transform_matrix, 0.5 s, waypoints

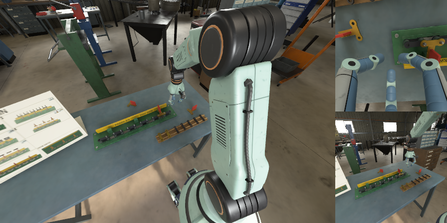R 457 -105 116, -1 -2 -100, 60 80 -2, 30, tips 0 -23 147, 20 12 147, -20 11 147. Base. Head -28 52. Camera 40 175 643, 54 -29 -79, -47 -88 0
matrix: -0.797 0.604 -0.011 0.457 0.604 0.797 -0.017 -0.105 -0.001 -0.020 -1.000 0.116; gripper: 0.030; thumb: 0.000 -0.023 0.147; index: 0.020 0.012 0.147; middle: -0.020 0.011 0.147
base: 0.000 0.000 0.000
head: -0.489 0.907

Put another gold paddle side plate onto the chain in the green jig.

matrix: -0.231 0.973 0.000 0.425 0.973 0.231 -0.004 -0.217 -0.004 -0.001 -1.000 0.095; index: 0.020 0.012 0.146; middle: -0.020 0.012 0.147
